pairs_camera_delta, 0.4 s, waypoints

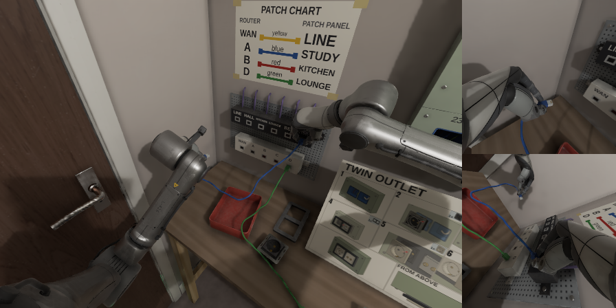R 219 -44 638, 15 44 89, -85 -40 34, 1, tips 16 38 134, 17 61 135, 7 48 67, -11 47 60. L -106 7 725, 47 41 78, 61 49 -63, 2, tips 16 -37 134, 18 -62 135, 7 -49 68, -11 -46 60. Base. Head 19 37. Camera 1431, 0 -80 -60

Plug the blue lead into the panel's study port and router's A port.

R: position x=-1 y=+4 z=+2 rotation rx=+0.3 ry=+0.0 rz=-0.2 grip=-1 thumb thumb_x=+5 thumb_y=+36 thumb_z=-18 index index_x=+7 index_y=-33 index_z=-18 middle middle_x=+0 middle_y=+1 middle_z=+0 ring ring_x=+0 ring_y=-1 ring_z=+0 | L: position x=+1 y=+0 z=+3 rotation rx=-0.1 ry=-0.1 rz=+0.1 grip=-2 thumb thumb_x=+6 thumb_y=-15 thumb_z=-5 index index_x=+1 index_y=+14 index_z=-5 middle middle_x=+0 middle_y=+0 middle_z=+0 ring ring_x=+0 ring_y=-1 ring_z=-1 | base forward=+0 left=+0 turn_left=+0.0
